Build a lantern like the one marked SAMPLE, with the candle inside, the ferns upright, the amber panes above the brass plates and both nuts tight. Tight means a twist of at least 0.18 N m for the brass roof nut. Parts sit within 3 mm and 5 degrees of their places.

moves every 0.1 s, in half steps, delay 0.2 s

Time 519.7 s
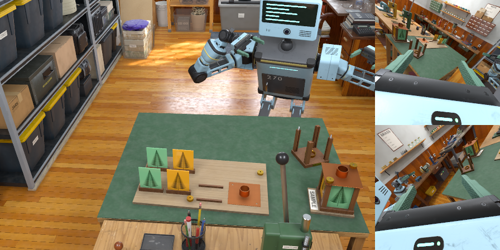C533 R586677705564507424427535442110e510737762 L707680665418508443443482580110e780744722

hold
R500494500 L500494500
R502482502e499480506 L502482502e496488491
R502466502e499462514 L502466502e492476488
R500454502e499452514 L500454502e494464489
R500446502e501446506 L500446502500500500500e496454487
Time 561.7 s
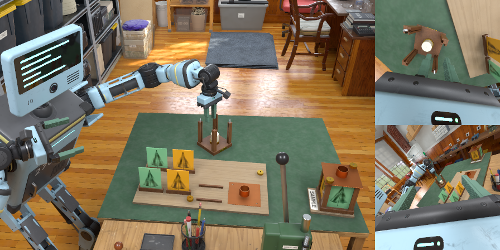C533 R412653477582506557552535422110e342712407 L517716588507600496431502428030e452678634

L437500408485478483500
L435498409485478483500e498494502
L434498413487478481500e499486496
L429498416487478481500
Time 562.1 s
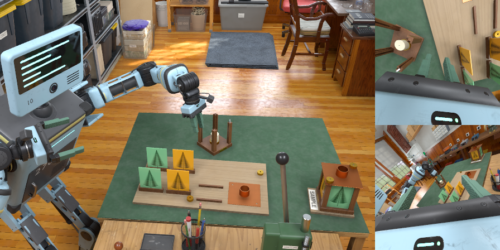C533 R412653477582506557552535422110e342712407 L504716568523597488444503417030e450678637

L426498422487480481500
L424498423489480482500
L421498427491480482500
L418498430491480482500e513466437
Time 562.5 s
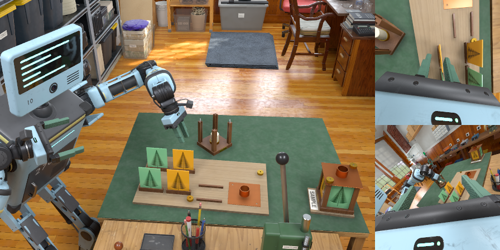C533 R412653477582506557552535422110e342712407 L488715550539591485459502409030e452675631

L416498432491480482500
L416498432493480482500
L421498437493480482500
L432498443493482484500
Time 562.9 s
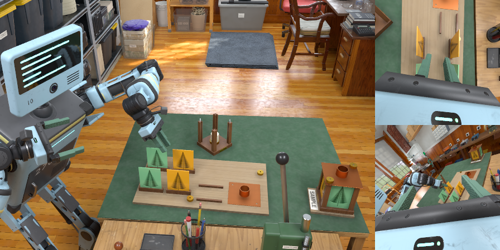C533 R412653477582506557552535422110e342712407 L470715534554583487473502404030e455668614

L444502456495486487500e495474415
L459506469498490491500
L479518484499494496500
L493532493
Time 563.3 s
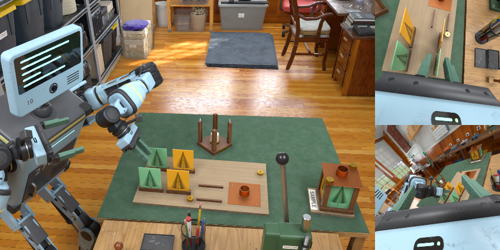C533 R412653477582506557552535422110e342712407 L456715523564576490485500401030e454663595

L498524500
hold
hold
hold
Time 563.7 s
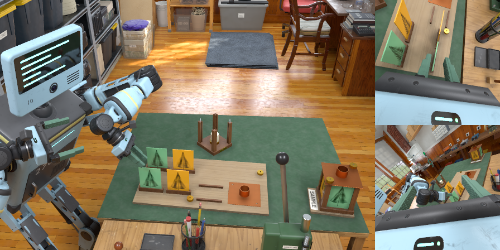C533 R412653477582506557552535422110e342712407 L454719522565575491487500401030e455665593

L508518502494500501500
L517536506487502502500
L524544503
L527542497
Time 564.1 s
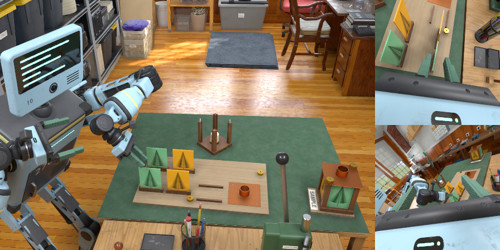C533 R412653476582506557552535422110e342712407 L455722522565575489487497401030e457668595

L524534495e506518501
L517526497e504510503
L508514500
hold
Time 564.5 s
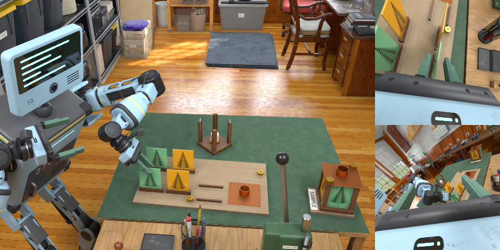C533 R412653476582506557552535422110e342712407 L460730522565575487486495401030e458672596

L500498498498500500500
L500498498498500500470
L500500500
hold
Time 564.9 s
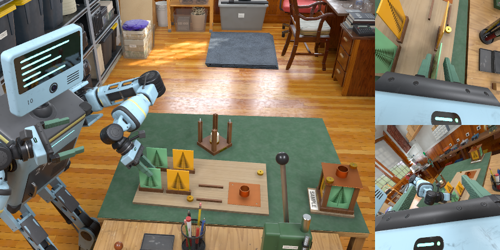C533 R412653477582506557552535422110e342712407 L461731522565575486486494401029e458673597

hold
hold
hold
L500474500
L500444500
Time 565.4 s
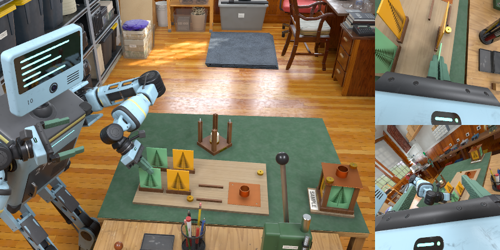C533 R412653477582506557552535422110e342712407 L461731522565575487486494401002e458673597

L500418500
L500404502e480450516
L501394504e476444518
L505394507e477452522
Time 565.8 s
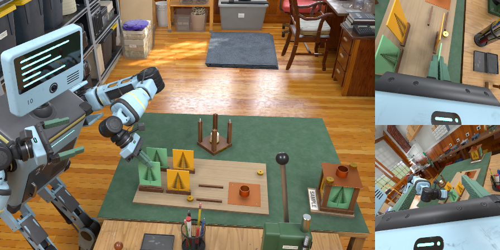C533 R412653477582506557552535422110e342712407 L461718522565575486486494401002e455665600

L517400518502504500500
L531410531502508500500
L548430544500512500500
L560450557500514498500
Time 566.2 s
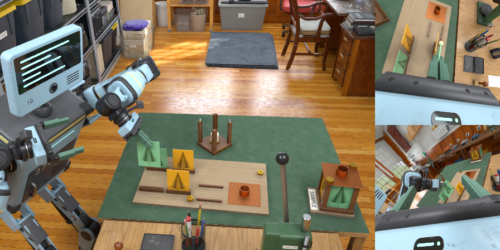C533 R412653476582506557552535422110e342712407 L463695525564575485484495401002e451657608

L570470567500516498500
L576486570502518498500e490536592
L577496573502520498500e484538589
L573498574502520498500
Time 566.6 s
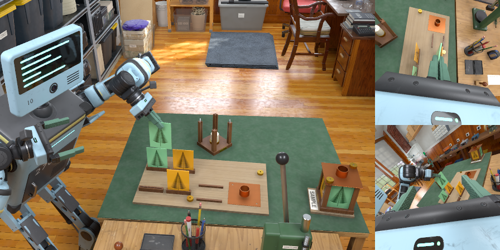C533 R412653477582506557552535422110e342712407 L477686538562575478473495404002e450663626

L571502575502520498500
L570502577500520498500
L567500581500520498500
L563500582502520500500
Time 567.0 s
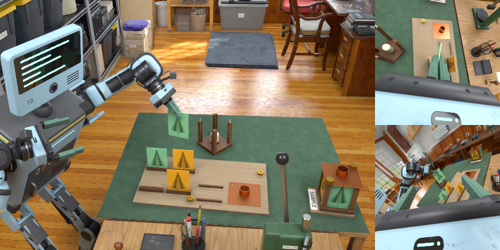C533 R412653477582506557552535422110e342712407 L493686554559575470458497409002e446673643

L559498583502520498500e473524545
L556500587502522498500
L549500589502522498500
L549500591502522498500
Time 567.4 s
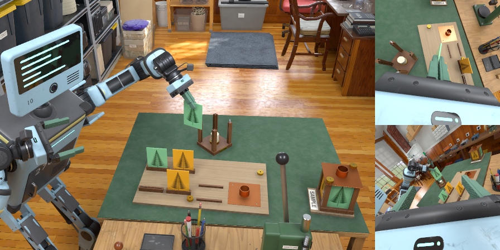C533 R412653477582506557552535422110e342712407 L507686572554575462445498417002e440679653

L547500593502522498500
L543500590500520498500
L538500583500518498500
L534502572502518498500
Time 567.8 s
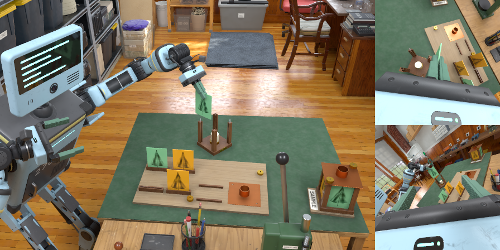C533 R412653477582506557552535422110e342712407 L517686592548575454431499427002e437683657

L526510552502514498500
L518518534502508498500
L509528518e492504509
L503534507
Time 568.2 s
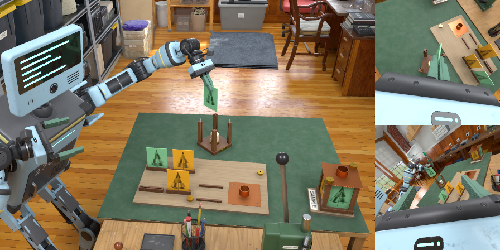C533 R412653477582506557552535422110e342712407 L524687606543575449423500436002e437684657

L500522500
hold
hold
hold
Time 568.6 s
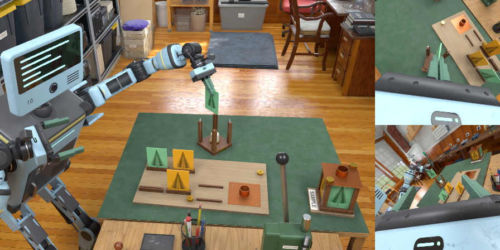C533 R412653477582506557552535422110e342712407 L524692608543575449423500436002e436685659

L519500498502500502500
L538502495503500505500
L549504491505500505500
L550504494505500505500
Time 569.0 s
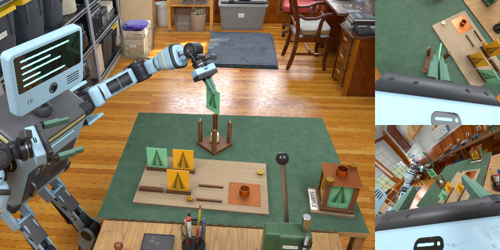C533 R412653477582506557552535422110e342712407 L528692607541576450423499436002e439683655

L542500494
L529502496504500501500
L516514499504498501500
L506524499
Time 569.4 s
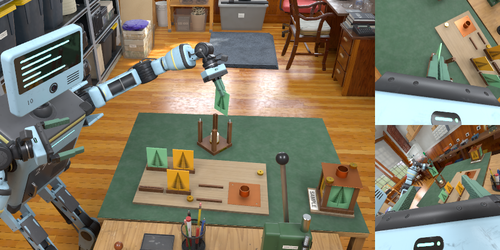C533 R412653477582506557551535422110e342712407 L537693606539579452423499437002e446680645

L502526500
L500522500
L498512500
L498504500
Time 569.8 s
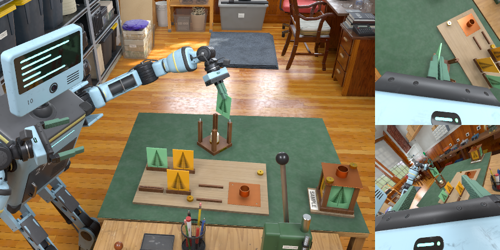C533 R412653477582506557552535422110e342712407 L538698606539579453423500436002e446682646

L500500500
hold
hold
L500504500
L500508500
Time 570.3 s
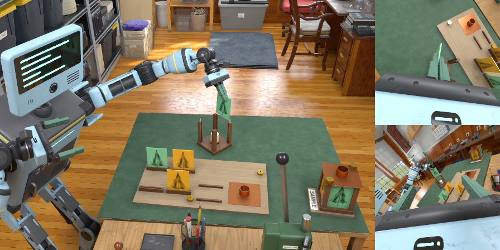C533 R412653477582506557552535422110e342712407 L538699606539579453423499436002e446682646

L500512502
L502510500
L503506496
L503506496
